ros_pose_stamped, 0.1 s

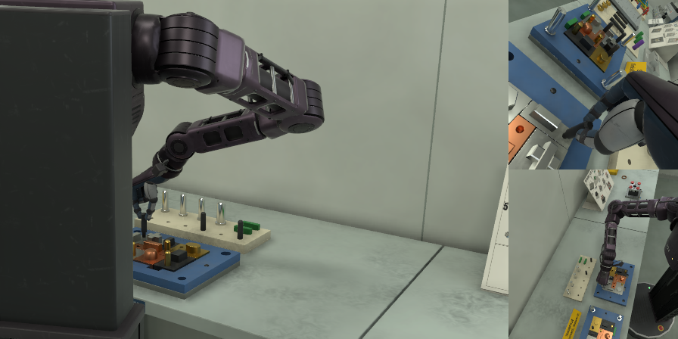R 414 5 906, 2 1 -100, 38 92 1, 3, tips 14 28 104, 14 48 106, 5 38 53, -8 35 47, -18 34 43. Base. Camera -949 -392 1371, 96 11 -25, 13 -99 3
pose: {position: {x: 0.4138, y: 0.0051, z: 0.9057}, orientation: {x: 0.196, y: 0.981, z: 0.005, w: 0.011}}
gripper: {position: 0.0025}
thumb: {thumb_x: 0.0135, thumb_y: 0.0280, thumb_z: 0.1045}
index: {index_x: 0.0143, index_y: 0.0481, index_z: 0.1055}
middle: {middle_x: 0.0052, middle_y: 0.0381, middle_z: 0.0527}
ring: {ring_x: -0.0082, ring_y: 0.0351, ring_z: 0.0472}
little: {little_x: -0.0180, little_y: 0.0343, little_z: 0.0429}
base: {forward: 0.0000, left: 0.0000, turn_left: 0.000}

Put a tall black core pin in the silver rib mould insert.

pose: {position: {x: 0.4136, y: 0.0046, z: 0.9014}, orientation: {x: 0.196, y: 0.981, z: 0.005, w: 0.011}}
gripper: {position: 0.0000}
thumb: {thumb_x: 0.0153, thumb_y: 0.0379, thumb_z: 0.1015}
index: {index_x: 0.0154, index_y: 0.0389, index_z: 0.1024}
middle: {middle_x: 0.0052, middle_y: 0.0381, middle_z: 0.0526}
ring: {ring_x: -0.0084, ring_y: 0.0347, ring_z: 0.0473}
little: {little_x: -0.0178, little_y: 0.0347, little_z: 0.0425}
base: {forward: 0.0000, left: 0.0001, turn_left: 0.000}
